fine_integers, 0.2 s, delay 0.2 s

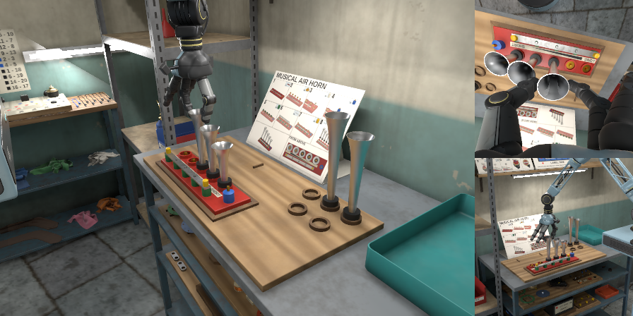R 626 288 228, 0 0 -100, -12 99 0, 48, tips 0 -39 176, 30 125 157, 0 33 178, -30 125 157. Base. Camera 211 -593 523, 48 77 -42, 84 -54 -4
62640,28807,22763,1942,-31310,58,4844,0,-3865,17631,3034,12480,15692,0,3309,17824,-3034,12462,15704,0,0,0

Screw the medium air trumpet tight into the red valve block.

62672,28877,22825,323,-31354,65,2917,0,-2600,17333,3034,11980,16192,0,1609,17343,-3034,11862,16204,-3,3,1
